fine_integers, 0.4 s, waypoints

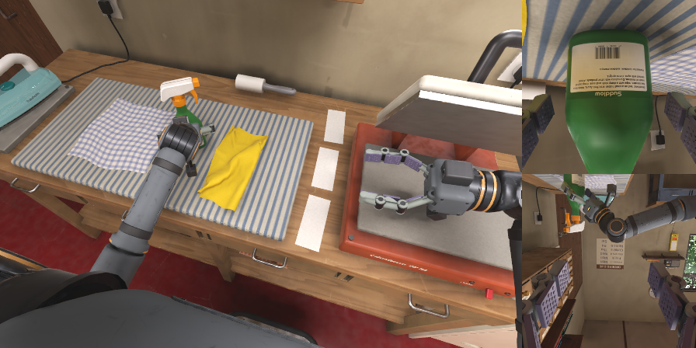R 422 -89 1052, 3 98 -19, -100 3 0, 80. L 560 365 891, 67 39 -63, -50 87 0, 106. Camera 122 20 1439, 54 16 -83, 29 -96 0
42237,-8909,105213,-13278,13678,10888,8018,55983,36450,89104,-5884,21910,2772,10566

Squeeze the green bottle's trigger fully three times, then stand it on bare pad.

42224,-8897,105225,-13279,13677,10886,8020,50659,33410,95774,-5896,21909,2762,10565
